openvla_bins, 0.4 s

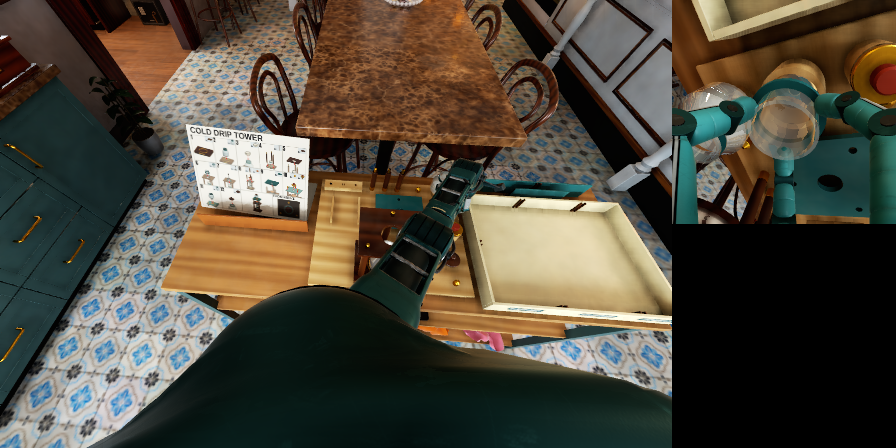R 399 -87 840, 10 36 93, -76 63 -16, 53, tips 0 -34 151, 32 19 153, -29 17 152. Base. Head -11 59. Camera 789, 0 -52 -85

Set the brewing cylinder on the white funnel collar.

128 110 99 128 128 128 62 128 128 128 128 128 128 128 128 128 128 128 128 128 128
